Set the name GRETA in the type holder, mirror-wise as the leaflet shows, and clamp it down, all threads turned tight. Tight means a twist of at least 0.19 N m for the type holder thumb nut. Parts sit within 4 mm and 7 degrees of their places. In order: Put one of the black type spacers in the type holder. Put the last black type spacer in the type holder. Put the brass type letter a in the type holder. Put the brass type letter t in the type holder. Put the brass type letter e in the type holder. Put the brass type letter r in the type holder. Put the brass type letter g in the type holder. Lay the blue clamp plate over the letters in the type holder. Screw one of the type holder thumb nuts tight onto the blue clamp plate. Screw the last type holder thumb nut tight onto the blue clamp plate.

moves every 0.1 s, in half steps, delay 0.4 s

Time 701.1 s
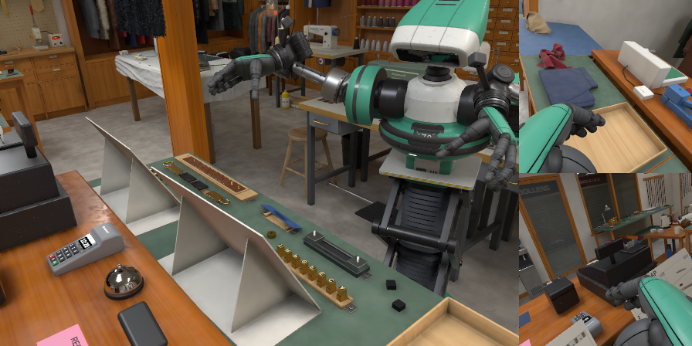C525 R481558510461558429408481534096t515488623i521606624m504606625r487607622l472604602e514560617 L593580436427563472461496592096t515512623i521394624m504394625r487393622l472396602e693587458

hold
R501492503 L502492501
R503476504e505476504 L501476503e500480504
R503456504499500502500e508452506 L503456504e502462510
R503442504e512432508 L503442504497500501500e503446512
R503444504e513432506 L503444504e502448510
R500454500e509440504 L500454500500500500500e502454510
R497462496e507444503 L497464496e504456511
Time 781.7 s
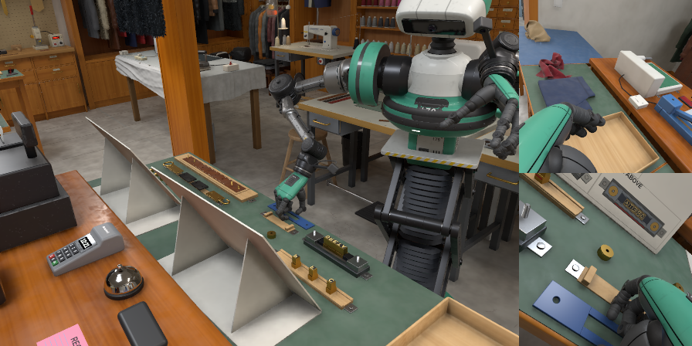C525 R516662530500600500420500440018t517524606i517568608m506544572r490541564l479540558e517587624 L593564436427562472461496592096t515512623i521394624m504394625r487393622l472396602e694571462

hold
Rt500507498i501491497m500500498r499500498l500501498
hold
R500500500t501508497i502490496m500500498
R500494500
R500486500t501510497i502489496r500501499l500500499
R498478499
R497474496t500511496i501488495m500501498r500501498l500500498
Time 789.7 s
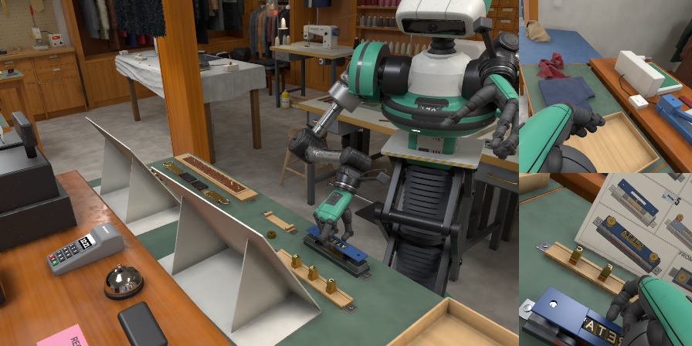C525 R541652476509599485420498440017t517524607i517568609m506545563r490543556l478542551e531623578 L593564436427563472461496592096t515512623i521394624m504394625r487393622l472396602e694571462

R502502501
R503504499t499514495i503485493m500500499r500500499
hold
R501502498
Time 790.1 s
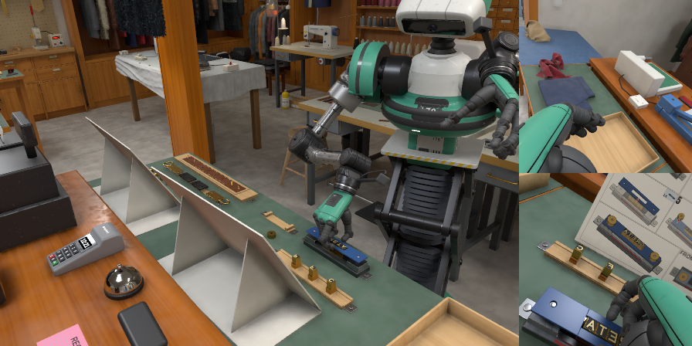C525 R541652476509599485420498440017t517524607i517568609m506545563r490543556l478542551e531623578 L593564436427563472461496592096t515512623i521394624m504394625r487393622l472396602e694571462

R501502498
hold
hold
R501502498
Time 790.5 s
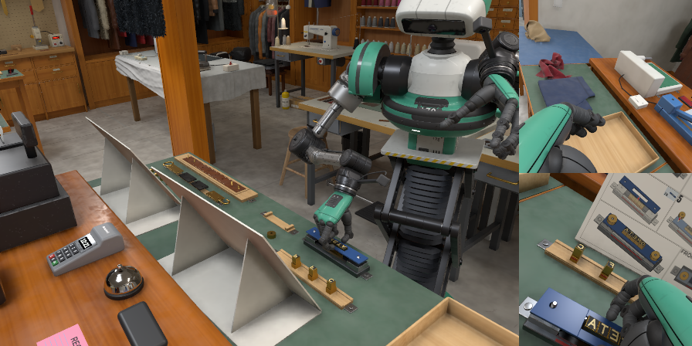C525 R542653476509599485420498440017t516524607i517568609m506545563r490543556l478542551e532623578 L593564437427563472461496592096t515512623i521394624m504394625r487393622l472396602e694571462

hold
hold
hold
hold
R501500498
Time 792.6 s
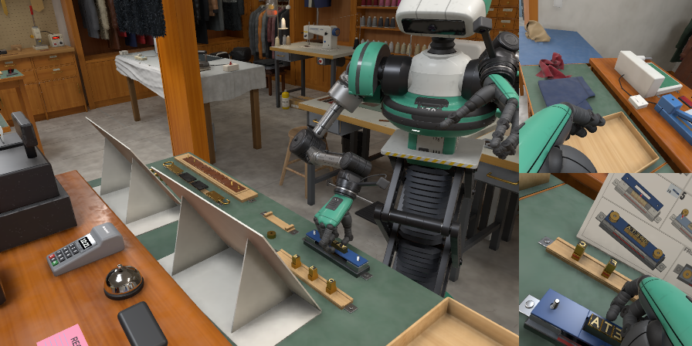C525 R542655476509599485420498440018t515524608i517568609m506545562r490543556l478542551e532624578 L593564437427562472461496592096t515512623i521394624m504394625r487393622l472396602e694571462

hold
R500502500
hold
R500500500
R500498500
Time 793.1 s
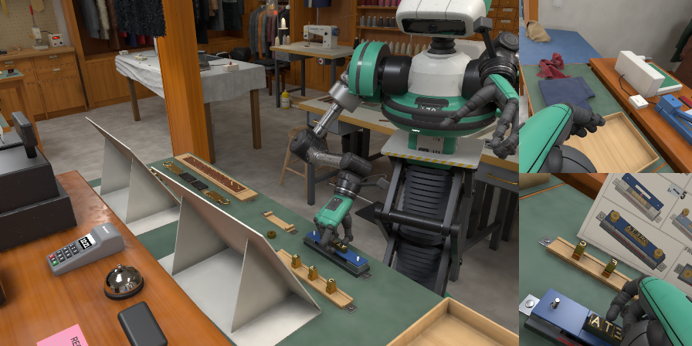C525 R542655476509598485420498439018t516524607i517568609m506545562r490543556l478542551e532624578 L593564437427562472461496592096t515512623i521394624m504394625r487393622l472396602e694571462

hold
hold
R500500500
R500502500
hold
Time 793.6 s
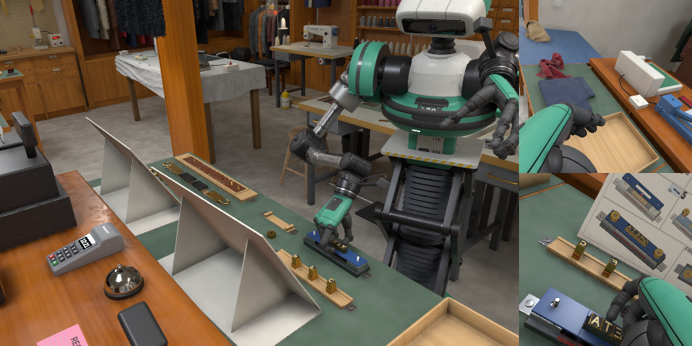C525 R542655476509599486421498439018t516524607i517568609m506545562r490543556l478542551e532624578 L593564436427563472461496592096t515512623i521394624m504394625r487393622l472396602e694571462

R501502498
hold
R500500500
R502498501
R502500501
hold
R500502500
R500504500
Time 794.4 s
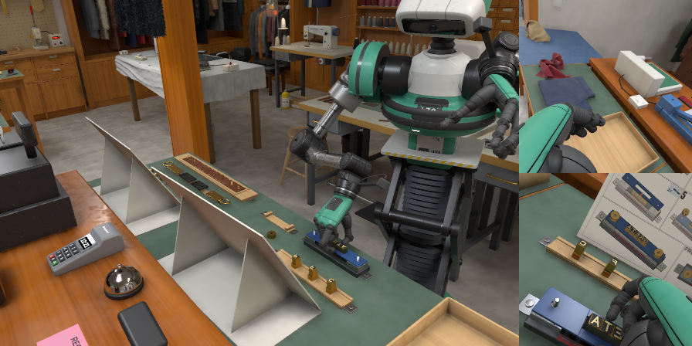C525 R542655476509599485420498439018t516524607i517568609m506545562r490543556l478542551e532624578 L593564437427562472461496592096t515512623i521394624m504394625r487393622l472396602e694571462

hold
R500504500500498500500
hold
R500502500
hold
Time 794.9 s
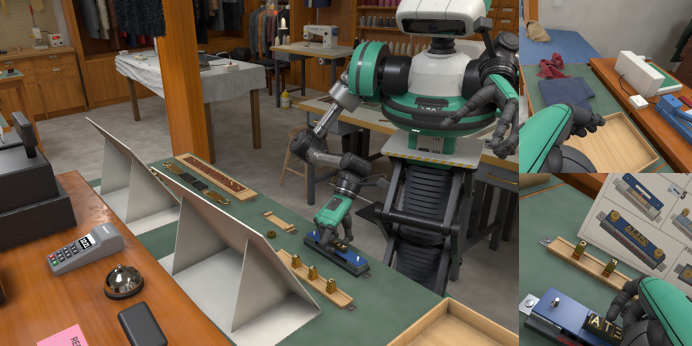C525 R542655476509598485421498439018t516524607i517568609m506545562r490543556l478542551e532624579 L593564437427562472461496592096t515512623i521394624m504394625r487393622l472396602e694571462

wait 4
R500500500
R500498500
hold
R499496502
R501494503
R501496503
R502500501
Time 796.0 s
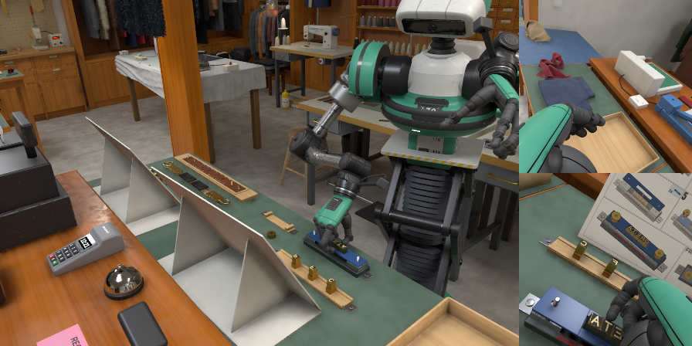C525 R542655476509599485421498439018t517524607i517568609m506545562r490543556l478542551e532624579 L593564436427563472461496592096t515512623i521394624m504394625r487393622l472396602e694571462

R502502501
R502502501
R502502501
R501504498
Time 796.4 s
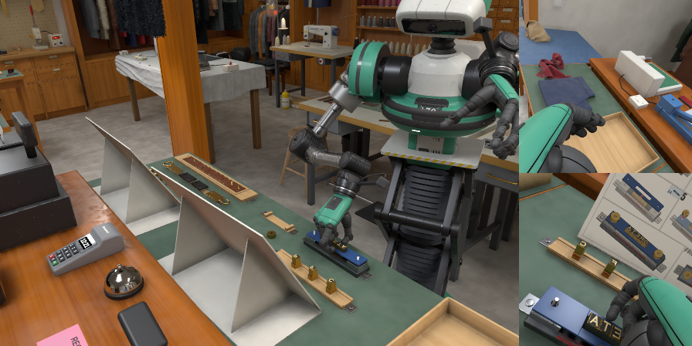C525 R542655476509598485421498438018t516524607i517568609m506545562r490543556l478542551e532624579 L593564436427563472461496592096t515512623i521394624m504394625r487393622l472396602e694571462

R502504501
R502502501
R503500499
R501498498
R500500500
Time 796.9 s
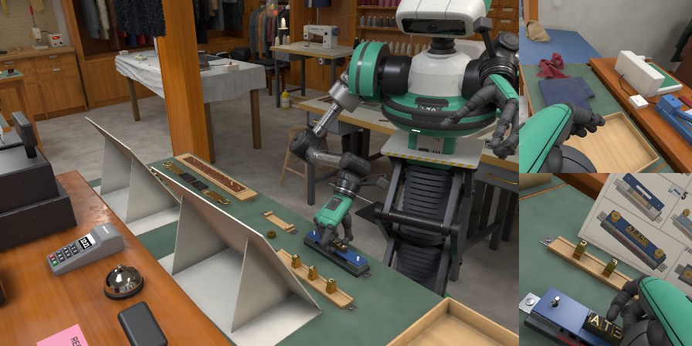C525 R542655476509598485421498439018t516524607i517568609m506545562r490543556l478542551e532624579 L593564436427562472461496592096t515512623i521394624m504394625r487393622l472396602e694571462

hold
R500502500
hold
R501502498
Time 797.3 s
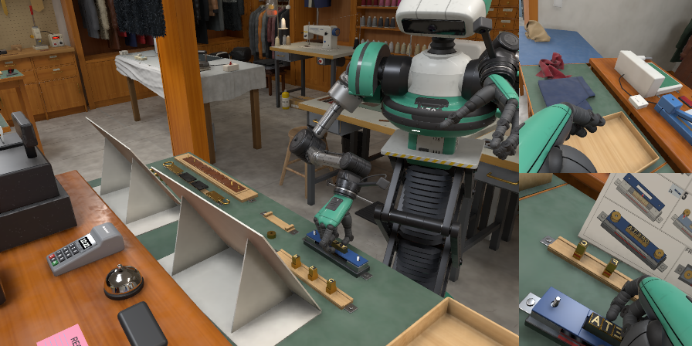C525 R542655476509599485421498439018t516524607i517568609m506545562r490543556l478542551e532624579 L593564436427563472461496592096t515512623i521394624m504394625r487393622l472396602e694571462

R497500496
hold
R497498496
R498496499
hold
R498498499
R500500500500500500500
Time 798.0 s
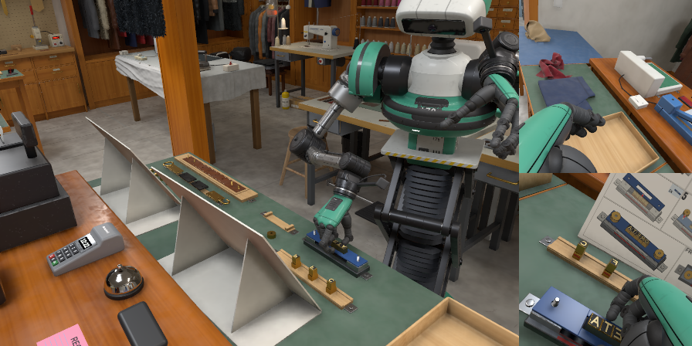C525 R542655476509598485421498439018t517524607i517568609m506545562r490543556l478542551e532624579 L593564437427562472461496592096t515512623i521394624m504394625r487393622l472396602e694571462

R500502500
R500504500
hold
R498502499
R497500501
R496500503
R497500501
R501500498
R501502498
R501504498
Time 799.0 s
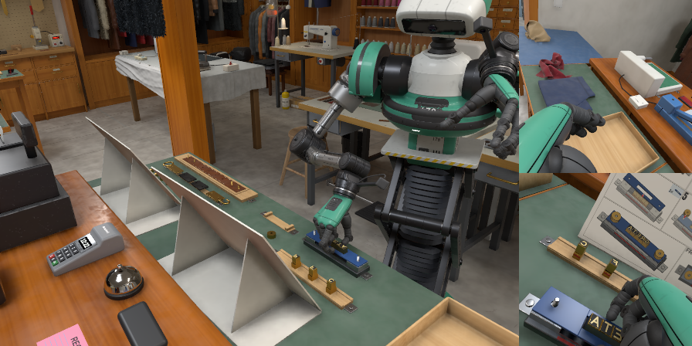C525 R542655476509598485421498438018t517524607i517568609m506545562r490543556l478542551e532624579 L593564436427562472461496592096t515512623i521394624m504394625r487393622l472396602e694571462

hold
hold
R499502502
R500502504
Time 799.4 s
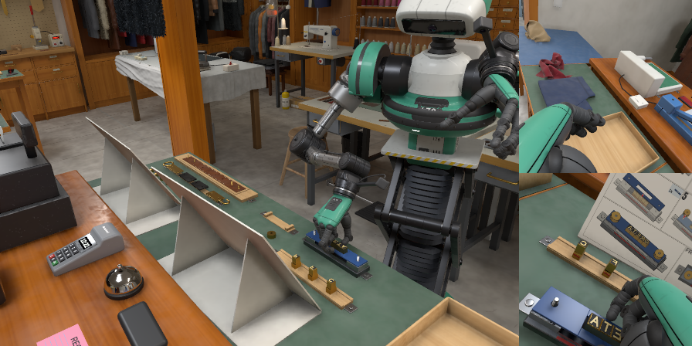C525 R541655476509598485421498438018t517524607i517568609m506545562r490543556l478542551e532624579 L593564437427562472461496592096t515512623i521394624m504394625r487393622l472396602e694571462

R500500504
R503498504
R502498501
hold
R500500500
R500502500
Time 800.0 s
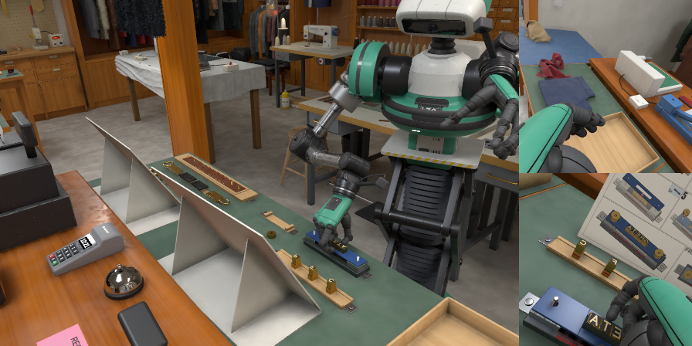C525 R541655476509598485421498438018t517524607i517568609m506545562r490543556l478542551e532624579 L593564436427563472461496592096t515512623i521394624m504394625r487393622l472396602e694571462

hold
R500504500
R503502499
R504498500
hold
R505496498
hold
R501496498
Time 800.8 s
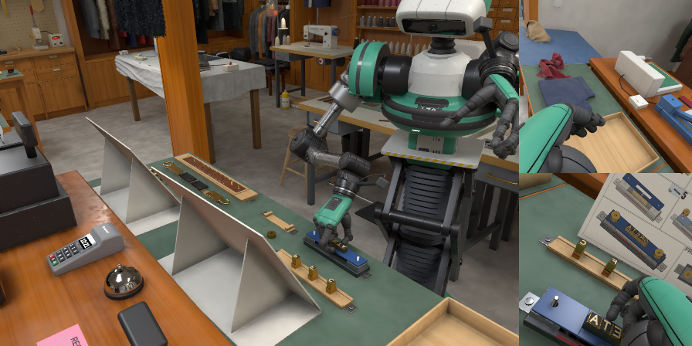C525 R542655477509598485421498438018t517524607i517568609m506545562r490543556l478542551e532624579 L593564437427562472461496592096t515512623i521394624m504394625r487393622l472396602e694571462

R500498500
R501500498
R501502498
R501502498
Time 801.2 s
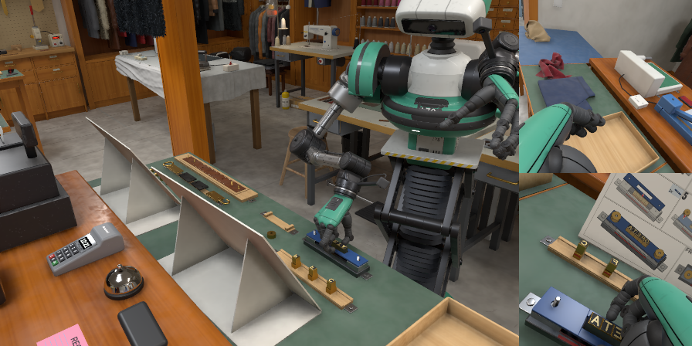C525 R542655476509599486421499438018t516524607i517568609m506545562r490543556l478542551e532624579 L593564436427563472461496592096t515512623i521394624m504394625r487393622l472396602e694571462

R503504499
R502504501
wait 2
R500502500
R503500499
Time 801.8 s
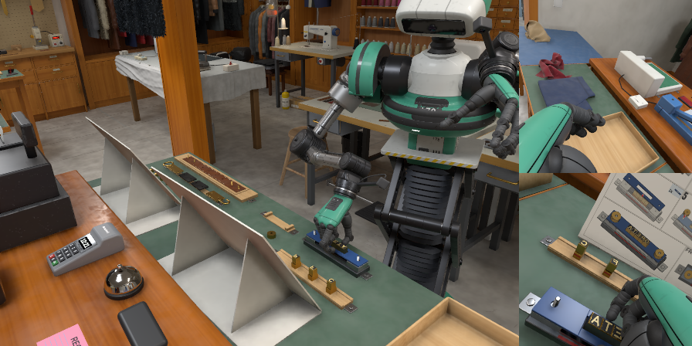C525 R542655476509598485421498439018t516524607i517568609m506545562r490543556l478542551e532624579 L593564437427562472461496592096t515512623i521394624m504394625r487393622l472396602e694571462

R504498497
R502498496
R502496496
R503494495
R502496496
R501498498
hold
R501500498
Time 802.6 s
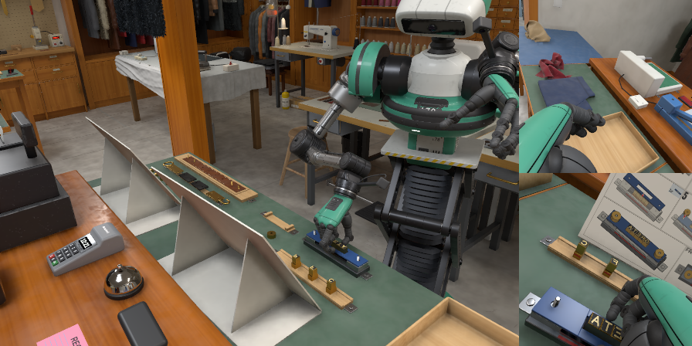C525 R542655476509599486421499439018t516524607i517568609m506545562r490543556l478542551e533624579 L593564437427563472461496592096t515512623i521394624m504394625r487393622l472396602e694571462

R501502498
R502502496
R501500494
R499498493
R499498497
R500498500
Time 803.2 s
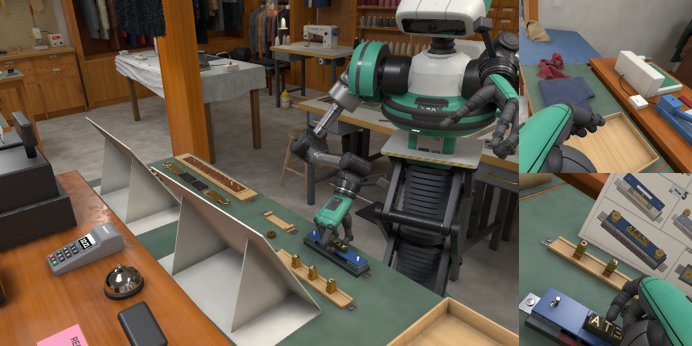C525 R542655476509598485421498439018t516524607i517568609m506545562r490543556l478542551e533624579 L593564437427562472461496592096t515512623i521394624m504394625r487393622l472396602e694571462

R502500501
hold
R502502501
R501502498
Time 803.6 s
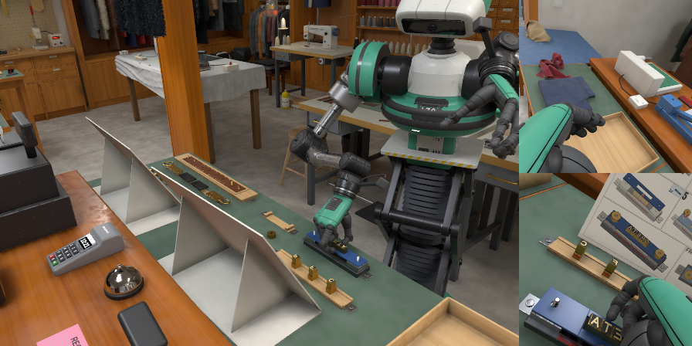C525 R542655476509598486421499439018t516524607i517568609m506545562r490543556l478542551e533624579 L593564437427563472461496592096t515512623i521394624m504394625r487393622l472396602e694571462

R497498496
R500498500
R500500500
hold
R500502500
hold
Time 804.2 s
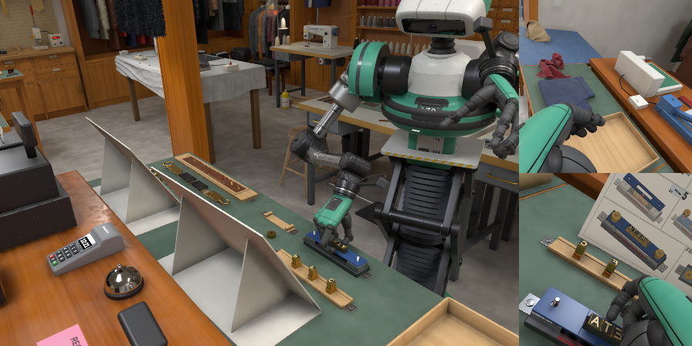C525 R542655476509598485421498438018t517524607i517568609m506545562r490543556l478542551e533624579 L593564437427562472461496592096t515512623i521394624m504394625r487393622l472396602e694571462

hold
R496500500
hold
R494498499
R495496502
R498498504
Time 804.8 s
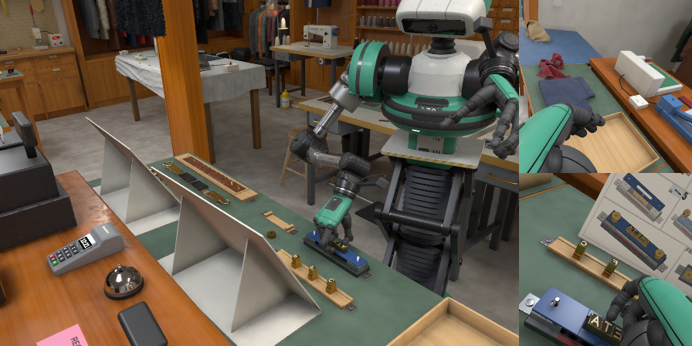C525 R542655476509598485421498438018t517524607i517568609m506545562r490543556l478542551e533624579 L593564437427562472461496592096t515512623i521394624m504394625r487393622l472396602e694571462

R499500502
R500502500
R500502500
R500504500
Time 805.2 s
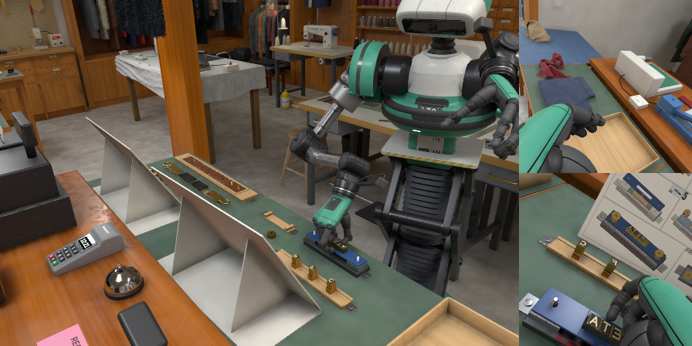C525 R541655476509599486421499438018t517524607i517568609m506545562r490543556l478542551e532624579 L593564436427562472461496592096t515512623i521394624m504394625r487393622l472396602e694571462

R498502499
R497500501
R499500502
R498498504
R498496504
R499498502
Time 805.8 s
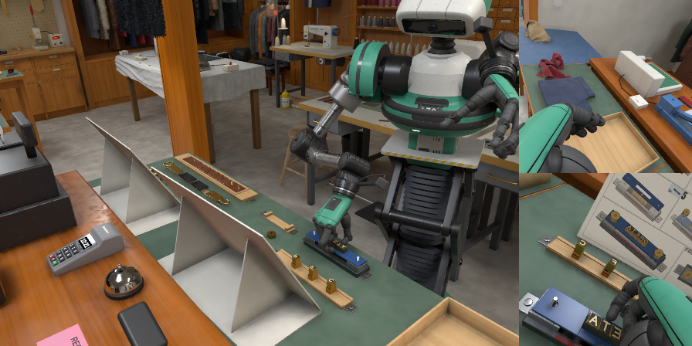C525 R541655476509598485421498438018t517524607i517568609m506545562r490543556l478542551e532624579 L593564437427562472461496592096t515512623i521394624m504394625r487393622l472396602e694571462

R500500500
R500502500
R500504500
hold
R502504501
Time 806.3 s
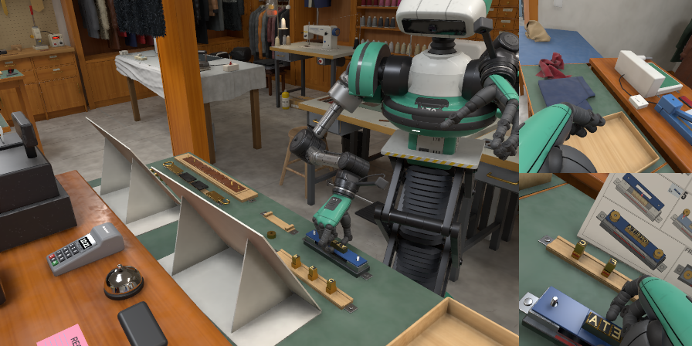C525 R541655477509599486421499438018t517524607i517568609m506545562r490543556l478542551e532624579 L593564436427563472461496592096t515512623i521394624m504394625r487393622l472396602e694571462

R503502504
R505500504
hold
R505496504
R504496502
R502500501
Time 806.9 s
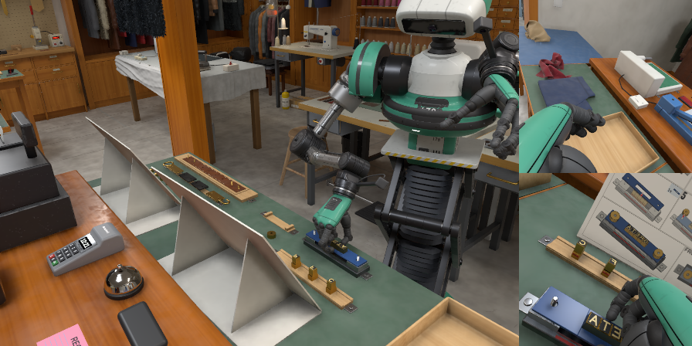C525 R541655477509598485421498438018t517524607i517568608m506545562r490543556l478542551e532624580 L593564436427562472461496592096t515512623i521394624m504394625r487393622l472396602e694571462

hold
R501502498
R501504498
R502504501
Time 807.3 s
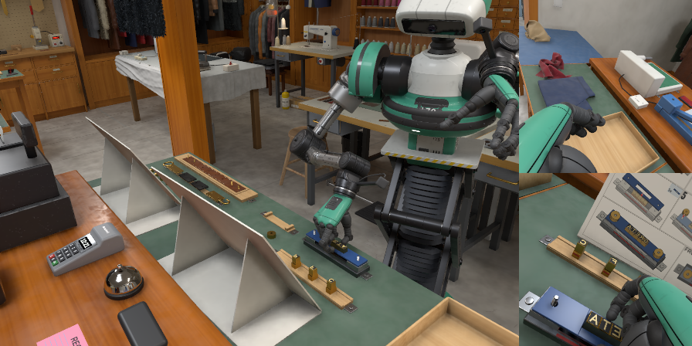C525 R542655477509599486421498438017t517524607i517568609m506545562r490543556l478542551e533624580 L593564436427563472461496592096t515512623i521394624m504394625r487393622l472396602e694571462

R504502502
R506500501
R502500501
hold
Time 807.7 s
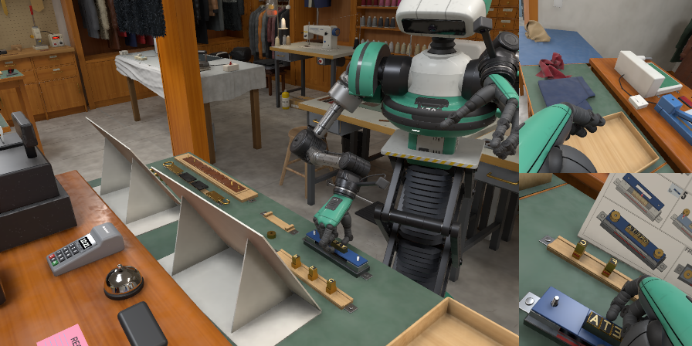C525 R542655477509598485421498438018t517524607i517568609m506545562r490543556l478542551e533624579 L593564437427562472461496592096t515512623i521394624m504394625r487393622l472396602e694571462

hold
R500502500
R500504500
R502502501
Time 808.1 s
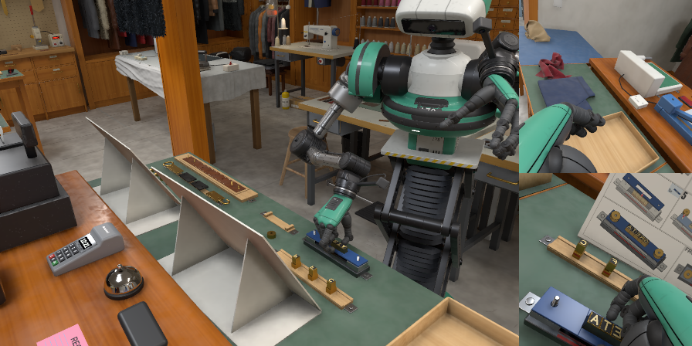C525 R542655477509598485421498438017t517524607i517568609m506545562r490543556l478542551e533624579 L593564436427563472461496592096t515512623i521394624m504394625r487393622l472396602e694571462

R504502500
hold
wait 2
R500498500
hold
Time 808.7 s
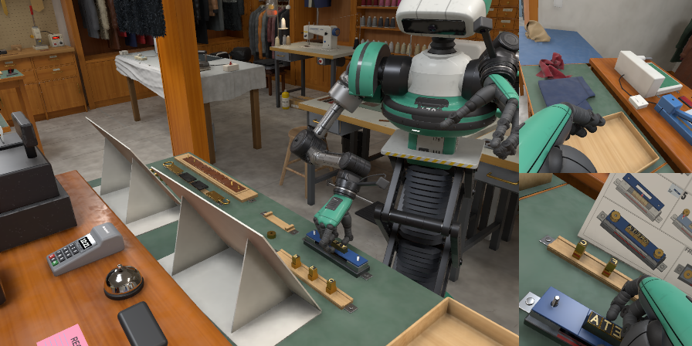C525 R542655477509598485421498438017t517524607i517568609m506545562r490543556l478542551e533624579 L593564436427562472461496592096t515512623i521394624m504394625r487393622l472396602e694571462

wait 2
R502500501t501512495i502488494
R504502500t500505498i501495498
Rt500499500i500501500
hold
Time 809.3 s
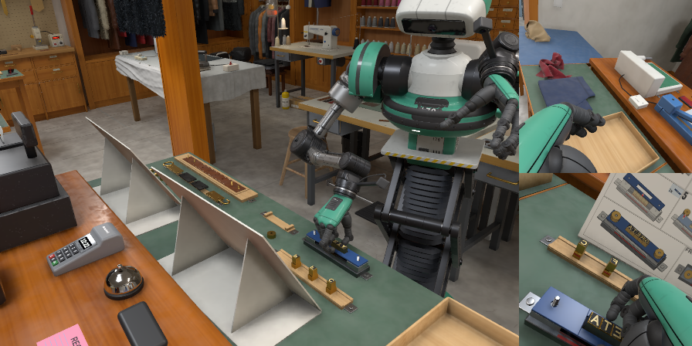C525 R542655476509599486421498438017t517524607i517568609m506545562r490543556l478542551e533624579 L593564436427563472461496592096t515512623i521394624m504394625r487393622l472396602e694571462

R502502501t500497500i500502500
Rt500497500i500502500
Rt499495500i499505500m500500501r500500501
Rt499492501i499510499m500499505r500499502l500500503
Rt499495500i499508499m500498507r500498506l501498505
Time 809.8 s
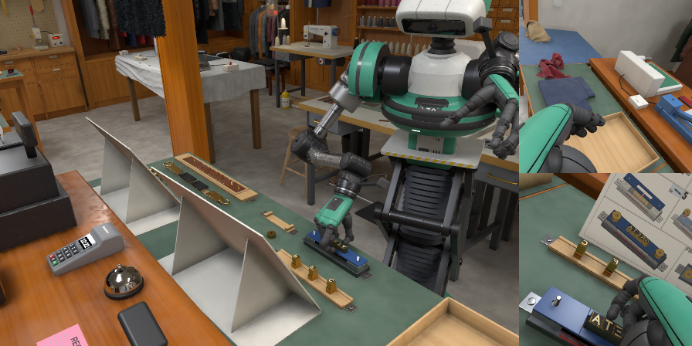C525 R542655476509598485421498438019t517523607i517569608m506545562r490543556l478542551e533625579 L593564436427563472461496592096t515512623i521394624m504394625r487393622l472396602e694571462

R500496500i500504500m500499507r500499503l501498506
R500486500m500500506r500498506l501499503
R500472500i500499500m500501505r500499505l500500502
R496456503l500500502
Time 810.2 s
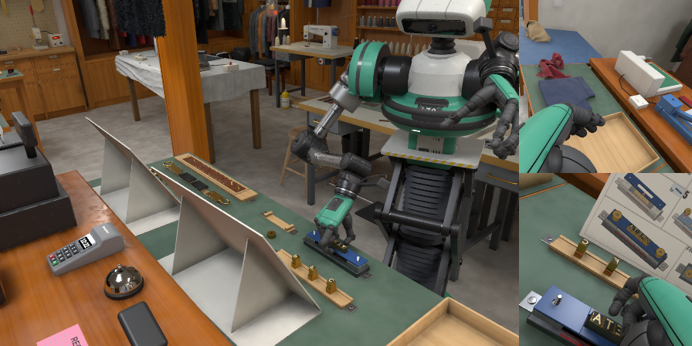C525 R542656476509599486421498438027t516518607i516575608m506544564r490543557l478542552e533625579 L593564436427563472461496592096t515512623i521394624m504394625r487393622l472396602e694571462

R493444505r500500502
R476446517
R463454527l501499501
R462468528
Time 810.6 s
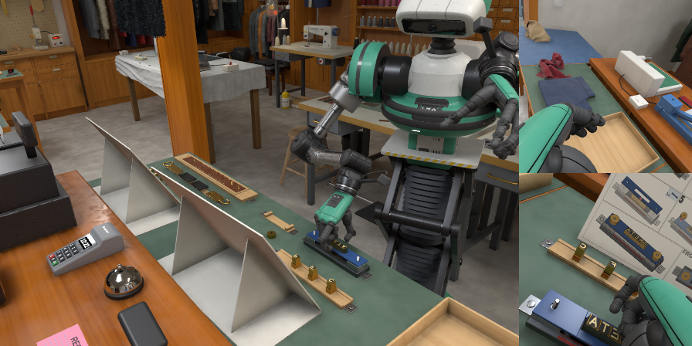C525 R542653477509599486421498438031t516516607i516579608m506543573r490540564l478540557e533624579 L593564436427563472461496592096t515512623i521394624m504394625r487393622l472396602e694571462

R472478522
R483490512
hold
hold
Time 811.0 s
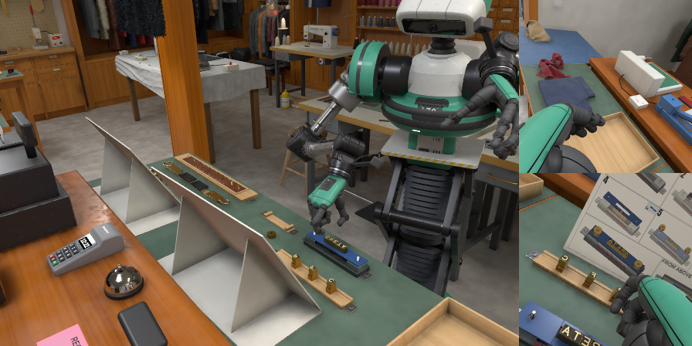C525 R537642480509598485421498439031t516516607i516578608m506544574r490540566l479539559e530622580 L593564436427562472461496592096t515512623i521394624m504394625r487393622l472396602e694571462

hold
hold
Rt500499501i500501502m500500501
Rt502496508i500507510m499501512
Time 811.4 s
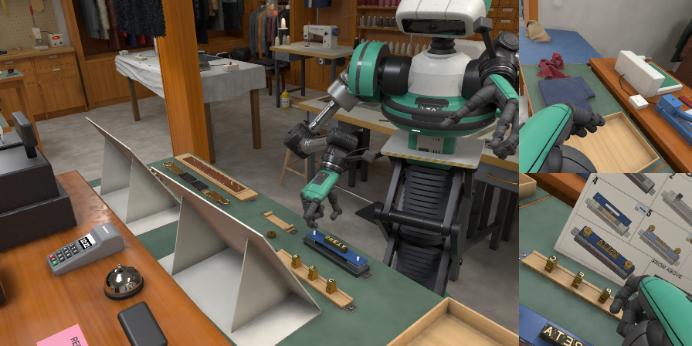C525 R534640482509598485421498438031t516516607i516578608m506544574r490540566l479539559e527620583 L593564436427563472461496592096t515512623i521394624m504394625r487393622l472396602e694571462

Rt503487515i502517516m499514535
Rt499478514i506522513m499537546
Rt498479508i507517506m501557536
Rt499487502m501548516
Rt499495500i503503500m501527502
Rt499498499m501510499
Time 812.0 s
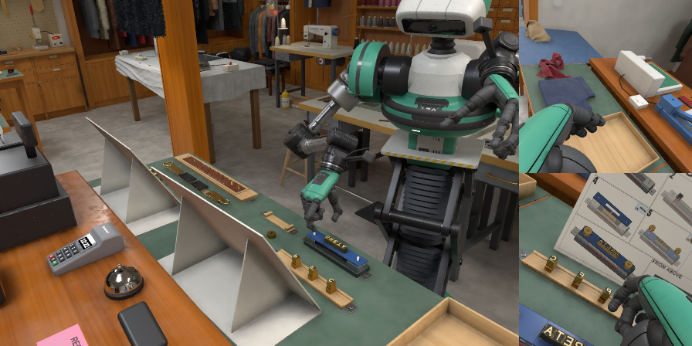C525 R534640482509599486421498438041t518510616i516588619m505545590r490540566l479539559e527620583 L593564436427563472461496592096t515512623i521394624m504394625r487393622l472396602e694571462

hold
R492500507t500506501i500496501m500495500
R476500517502498501500t500513502i500491501m500488500
R456500532504496502500t500514501i500489500e476478542
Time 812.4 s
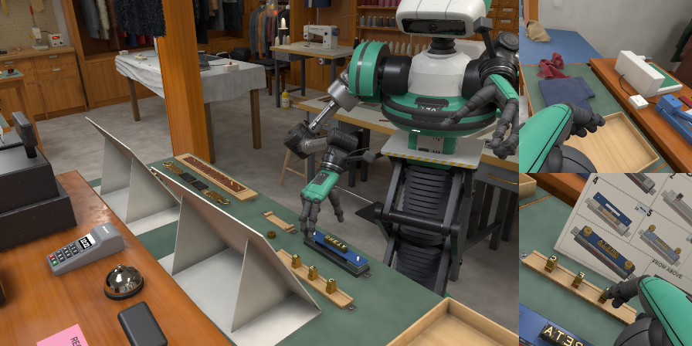C525 R534640482509599486421498438096t516489624i523605624m506603626r490540566l479539559e527620583 L593564436427563472461496592096t515512623i521394624m504394625r487393622l472396602e694571462

R436502547504494502500m500489500e468466562
R421504558503492504500t500505500i500492499m500488500
R414502563505490504500i500489500m500488500
R411502566505492504500t500501498i500488500m500488500
